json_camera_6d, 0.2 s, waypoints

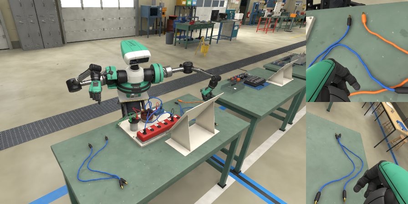R -358 -5 1294, -2 88 47, 16 47 -87, 16, tips 15 25 124, 16 68 125, 6 44 74, -10 40 66, -21 39 60. L 490 -27 1734, 33 80 51, 93 -19 -31, 15, tips 15 -26 124, 15 -68 125, 6 -43 74, -10 -41 66, -21 -39 60. Base. Camera 917, 4 -88 -48
{"right": {"position": [-0.358, -0.005, 1.294], "rotation": [0.988, -0.053, 0.148, 0.155, 0.472, -0.868], "gripper": 0.016, "thumb": [0.015, 0.025, 0.124], "index": [0.016, 0.068, 0.125], "middle": [0.006, 0.044, 0.074], "ring": [-0.010, 0.040, 0.066], "little": [-0.021, 0.039, 0.060]}, "left": {"position": [0.490, -0.027, 1.734], "rotation": [0.153, -0.575, 0.803, 0.931, -0.189, -0.312], "gripper": 0.015, "thumb": [0.015, -0.026, 0.124], "index": [0.015, -0.068, 0.125], "middle": [0.006, -0.043, 0.074], "ring": [-0.010, -0.041, 0.066], "little": [-0.021, -0.039, 0.060]}, "base": [0.000, 0.000, 0.000]}

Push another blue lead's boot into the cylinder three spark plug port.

{"right": {"position": [-0.358, -0.005, 1.293], "rotation": [0.988, -0.053, 0.148, 0.155, 0.473, -0.867], "gripper": 0.015, "thumb": [0.015, 0.026, 0.124], "index": [0.015, 0.068, 0.125], "middle": [0.006, 0.044, 0.074], "ring": [-0.010, 0.040, 0.066], "little": [-0.021, 0.039, 0.060]}, "left": {"position": [0.498, -0.026, 1.748], "rotation": [0.237, -0.677, 0.697, 0.910, -0.096, -0.403], "gripper": 0.015, "thumb": [0.015, -0.026, 0.124], "index": [0.015, -0.068, 0.125], "middle": [0.006, -0.043, 0.074], "ring": [-0.010, -0.041, 0.065], "little": [-0.022, -0.039, 0.059]}, "base": [0.000, 0.000, 0.000]}
